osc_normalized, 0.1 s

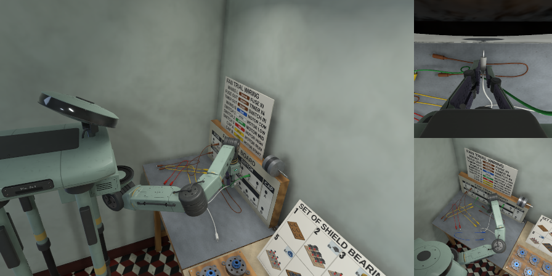R 779 -37 78, 12 0 -99, -1 -100 0, 11. Base. Camera 185 -874 867, 40 79 -46, 90 -42 7

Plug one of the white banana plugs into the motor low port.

[0.000, 0.000, 0.000, 0.000, 0.000, 0.000, 1.00, 0.000, 0.000, 0.000]
